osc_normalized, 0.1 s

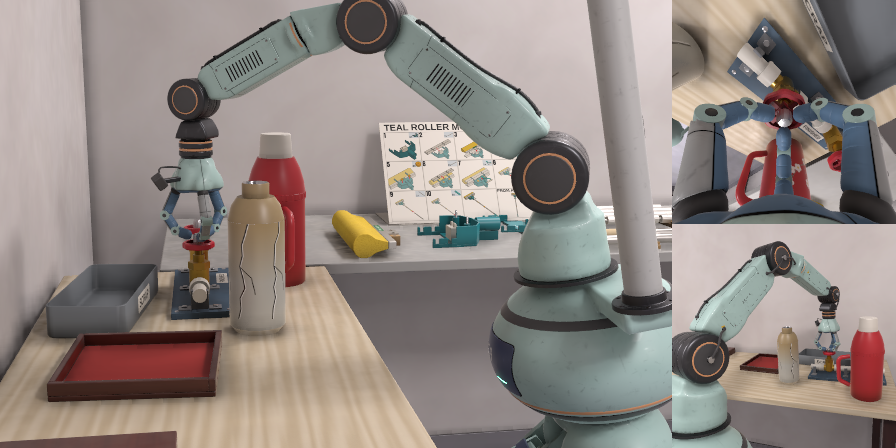R 547 -192 903, 0 0 -100, 36 -93 1, 23, tips 0 -20 133, 17 10 132, -17 10 132. Base. Camera 373 1413 1227, -5 -98 -18, -100 5 0

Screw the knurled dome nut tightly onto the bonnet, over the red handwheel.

[0.000, 0.000, 0.000, 0.000, 0.006, 0.318, 0.67, 0.000, 0.000, 0.000, 0.000, 0.000, 0.000, 0.000, 0.000, 0.000, 0.000, 0.000, 0.000]
